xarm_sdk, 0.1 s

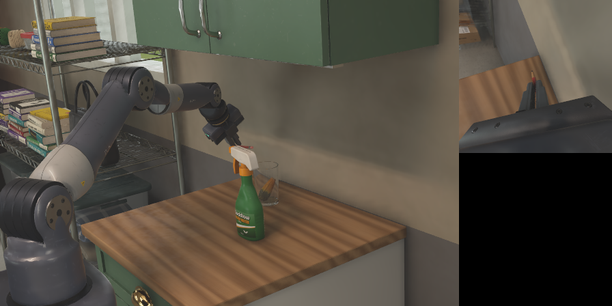R 760 370 144, 55 29 -78, 83 -11 54, 6. Camera -237 -1163 649, 51 81 -28, 83 -55 -8
arm.set_servo_cartesian([760.4, 370.4, 143.6, 145.2, -17.3, 94.2])
arm.set_gripper_position(47)

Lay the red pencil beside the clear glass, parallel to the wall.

arm.set_servo_cartesian([745.3, 401.3, 113.4, 147.5, -20.0, 101.4])
arm.set_gripper_position(32)
